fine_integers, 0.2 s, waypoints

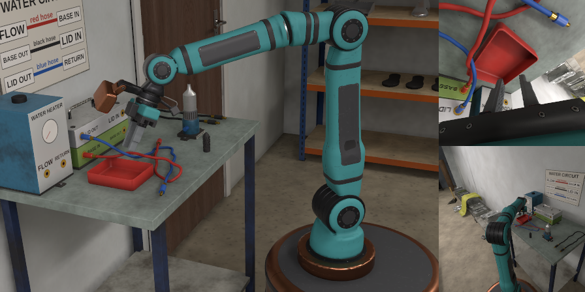R 669 275 106, 37 29 -88, -57 82 3, 28. Camera 280 1779 721, 9 -92 -38, -100 -8 -2
66917,27481,10608,-7947,25478,2368,2846

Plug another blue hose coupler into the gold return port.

61787,31110,8836,-13502,22706,3979,2846
